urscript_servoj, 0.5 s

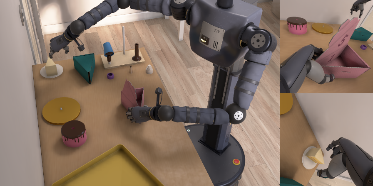R joints 70 74 -76 77 46 -62 23, 552 -648 1007, -19 -44 -88, 95 -31 -4, 47, tips 15 4 124, 15 88 125, 6 43 75, -10 40 66, -21 39 60. L joints 35 11 -50 80 74 -51 12, 481 -129 900, -46 -61 -65, -80 61 0, 50, tips 15 -13 125, 21 -78 126, 4 -78 126, -13 -79 122, -28 -79 109. Torso joints 759. Base. Camera 1403 793 2167, -53 -52 -66, -70 71 0
servoj([1.2255, 1.2869, -1.3328, 1.3428, 0.8070, -1.0749, 0.4075]) # right
rq_move(131) # right
set_thumb([0.015, 0.004, 0.124]) # right
set_index([0.015, 0.088, 0.125]) # right
set_middle([0.006, 0.043, 0.075]) # right
set_ring([-0.010, 0.040, 0.066]) # right
set_little([-0.021, 0.039, 0.060]) # right
servoj([0.6097, 0.1900, -0.8706, 1.3935, 1.2978, -0.8987, 0.2163]) # left
rq_move(122) # left
set_thumb([0.015, -0.013, 0.125]) # left
set_index([0.021, -0.078, 0.126]) # left
set_middle([0.004, -0.078, 0.126]) # left
set_ring([-0.013, -0.079, 0.122]) # left
set_little([-0.028, -0.079, 0.109]) # left
set_torso([0.759])
set_base([0.000, 0.000, 0.0000])

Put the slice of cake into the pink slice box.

servoj([1.1957, 1.1160, -1.3369, 0.9819, 0.6997, -1.0175, 0.4613]) # right
rq_move(165) # right
set_thumb([0.015, 0.012, 0.125]) # right
set_index([0.016, 0.082, 0.125]) # right
set_middle([0.006, 0.043, 0.074]) # right
rq_move(150) # left
set_thumb([0.015, -0.015, 0.124]) # left
set_index([0.021, -0.073, 0.126]) # left
set_middle([0.004, -0.066, 0.125]) # left
set_ring([-0.013, -0.069, 0.122]) # left
set_little([-0.027, -0.068, 0.109]) # left
set_base([0.000, 0.000, 0.0003])
